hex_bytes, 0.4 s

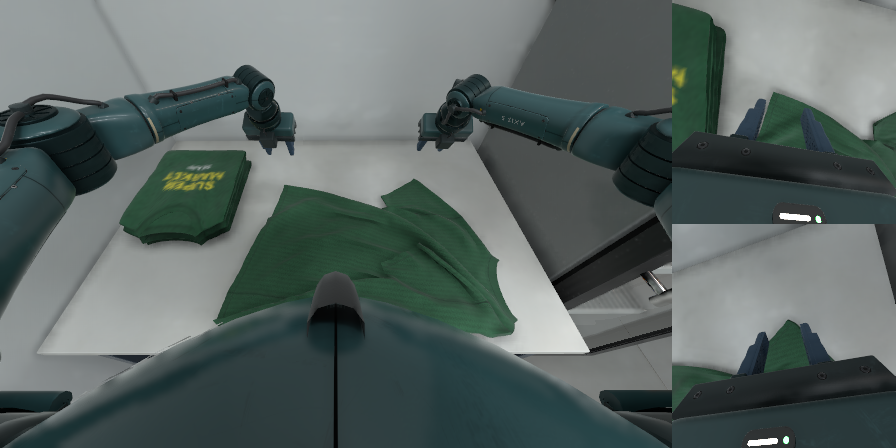R 258 410 590, 3 87 50, 100 0 -5, 45. L -149 407 569, 2 92 38, 100 0 -5, 50. Base. Head 0 52. Camera 1377, 0 79 61, 100 0 0

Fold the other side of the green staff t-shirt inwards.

73580095C8008008009627677FF9728008008008B6800800800800800
